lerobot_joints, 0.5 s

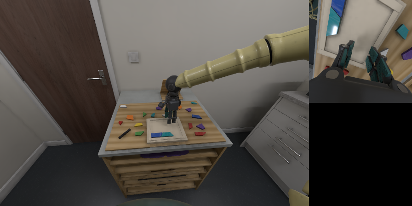R joints 138 30 44 119 -58 -59 -39, 618 -93 78, 0 0 -100, 97 22 0, 45. Torso joints 526. Base. Camera 138 0 531, 82 1 -58, 1 -100 0
{"j1.pos": 137.6, "j2.pos": 29.6, "j3.pos": 44.1, "j4.pos": 119.0, "j5.pos": -58.2, "j6.pos": -59.1, "j7.pos": -39.4, "grip.pos": 40, "t1.pos": 526.2, "forward.pos": 0.0, "left.pos": 0.0, "turn_left.pos": 0.0}

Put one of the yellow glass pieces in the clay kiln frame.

{"j1.pos": 129.3, "j2.pos": 29.6, "j3.pos": 46.2, "j4.pos": 101.9, "j5.pos": -58.6, "j6.pos": -65.3, "j7.pos": -62.8, "grip.pos": 49, "t1.pos": 526.3, "forward.pos": 0.0, "left.pos": 0.0, "turn_left.pos": 0.0}
